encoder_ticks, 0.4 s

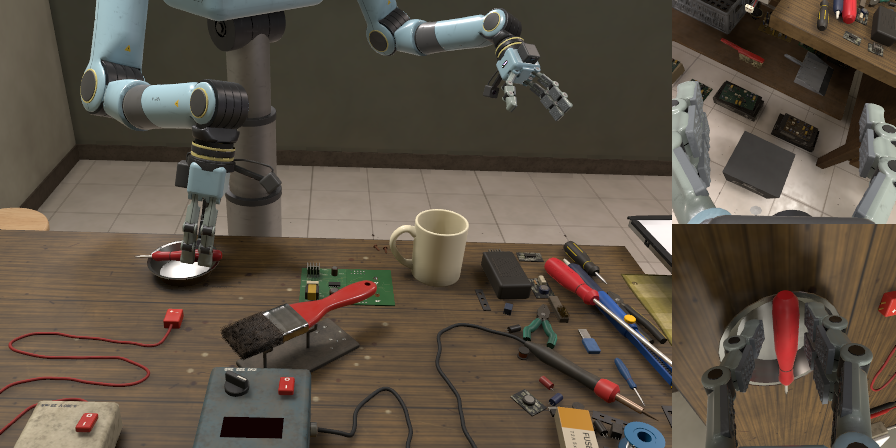R joints 8 23 99 5 -101 135, 426 -435 31, 9 -30 -95, 69 -67 28, 33. L joints 10 20 98 51 -54 -20, 590 255 142, 75 -44 -50, -40 -90 19, 104. Torso joints 638. Camera 1140 -874 567, -60 62 -50, 71 71 3
2135,2304,3172,2107,900,3583,33,2163,2278,3160,2623,1434,1815,104,638

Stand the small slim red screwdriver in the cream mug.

2136,2303,3170,2105,900,3588,0,2164,2278,3160,2624,1434,1815,104,638
